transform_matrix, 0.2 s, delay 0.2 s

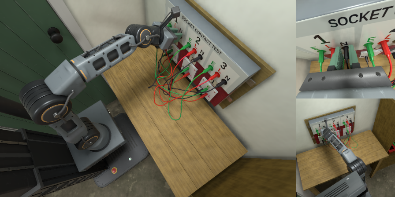R 617 60 1074, 86 -3 -51, -4 -100 -1, 19. Base. Camera 294 -270 1541, 15 33 -93, 82 -56 -7
matrix: 0.505 -0.037 0.862 0.617 -0.024 -0.999 -0.029 0.060 0.863 -0.006 -0.506 1.074; gripper: 0.019
base: 0.000 0.000 0.000

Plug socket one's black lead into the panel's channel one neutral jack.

matrix: 0.495 -0.037 0.868 0.573 -0.026 -0.999 -0.028 0.062 0.869 -0.009 -0.496 1.106; gripper: 0.036
